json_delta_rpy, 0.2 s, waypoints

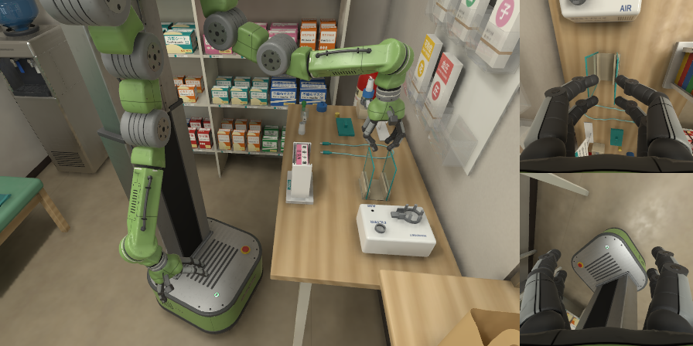R 161 -272 604, 17 23 -96, -58 -76 -29, 126, tips 18 -74 147, 18 74 147, -18 74 147, -18 -74 147. L 604 216 964, 12 2 -99, -93 -34 -12, 24, tips 18 21 147, 18 -19 146, -18 -20 147, -18 22 147. Base. Camera 637 -603 1508, -36 66 -66, 89 46 -3

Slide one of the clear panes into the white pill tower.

{"right": {"position": {"x": -0.2, "y": 0.0, "z": -0.1}, "thumb": {"thumb_x": 0.0, "thumb_y": 0.1, "thumb_z": 0.0}, "index": {"index_x": 0.0, "index_y": -0.1, "index_z": 0.0}, "middle": {"middle_x": 0.0, "middle_y": -0.1, "middle_z": 0.0}, "ring": {"ring_x": 0.0, "ring_y": 0.1, "ring_z": 0.0}}, "left": {"position": {"x": 36.6, "y": 15.0, "z": -6.4}, "rotation": {"roll": 0.1, "pitch": 3.6, "yaw": 0.0}, "grip": 0.14, "thumb": {"thumb_x": 0.0, "thumb_y": -1.0, "thumb_z": 0.0}, "index": {"index_x": 0.0, "index_y": -1.0, "index_z": 0.0}, "middle": {"middle_x": 0.0, "middle_y": 1.0, "middle_z": 0.0}, "ring": {"ring_x": 0.0, "ring_y": -2.0, "ring_z": 0.0}}}
